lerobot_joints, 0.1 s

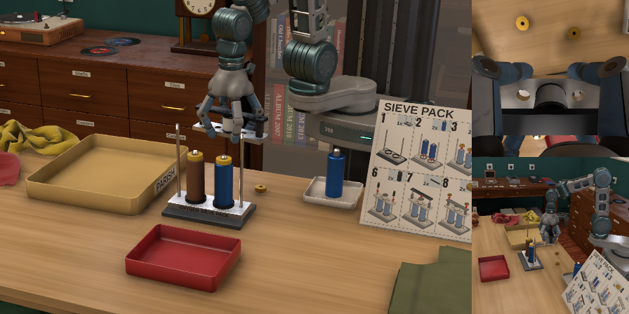R joints 24 -11 1 121 0 57 -59, 508 -139 178, 1 0 -100, 70 71 1, 69, tips 0 -44 156, 43 0 157, 0 44 157, -44 0 157. Torso joints 588. Base. Camera 1859 668 777, -79 -46 -39, -51 86 1
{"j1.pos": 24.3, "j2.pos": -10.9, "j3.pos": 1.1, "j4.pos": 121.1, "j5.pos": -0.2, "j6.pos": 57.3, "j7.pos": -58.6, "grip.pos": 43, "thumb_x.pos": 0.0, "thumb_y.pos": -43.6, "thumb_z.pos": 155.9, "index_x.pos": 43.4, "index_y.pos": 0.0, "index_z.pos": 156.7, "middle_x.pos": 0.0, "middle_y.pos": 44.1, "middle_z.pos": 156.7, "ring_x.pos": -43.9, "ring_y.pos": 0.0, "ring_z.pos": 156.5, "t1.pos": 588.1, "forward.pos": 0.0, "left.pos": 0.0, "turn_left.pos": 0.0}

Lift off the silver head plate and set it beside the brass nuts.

{"j1.pos": 25.0, "j2.pos": -10.5, "j3.pos": 1.4, "j4.pos": 131.1, "j5.pos": -0.1, "j6.pos": 47.0, "j7.pos": -56.1, "grip.pos": 33, "thumb_x.pos": 0.0, "thumb_y.pos": -15.5, "thumb_z.pos": 145.9, "index_x.pos": 0.1, "index_y.pos": 0.0, "index_z.pos": 135.6, "middle_x.pos": 0.0, "middle_y.pos": -0.3, "middle_z.pos": 135.4, "ring_x.pos": -0.4, "ring_y.pos": 0.0, "ring_z.pos": 135.4, "t1.pos": 588.2, "forward.pos": 0.0, "left.pos": 0.0, "turn_left.pos": 0.0}
